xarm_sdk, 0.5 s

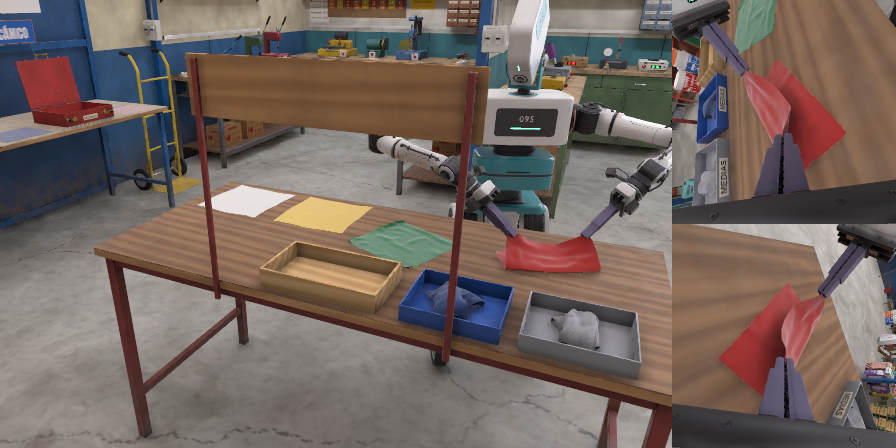R 513 -106 888, 26 69 -67, 69 35 63, 2. L 511 113 889, 26 -69 -68, -69 36 -63, 2. Base. Camera 1974 -534 1523, -92 -6 -39, -6 100 0
right.set_servo_cartesian([513.5, -106.2, 888.5, 136.9, -22.6, 136.9])
right.set_gripper_position(14)
left.set_servo_cartesian([510.9, 113.4, 889.1, -136.9, -22.4, -136.9])
left.set_gripper_position(15)
base.move(0.0, 0.0, 0.0)

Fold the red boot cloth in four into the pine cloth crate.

right.set_servo_cartesian([502.0, -109.4, 876.8, 134.6, -19.8, 142.4])
right.set_gripper_position(30)
left.set_servo_cartesian([499.1, 113.6, 877.5, -134.6, -19.9, -142.2])
left.set_gripper_position(33)
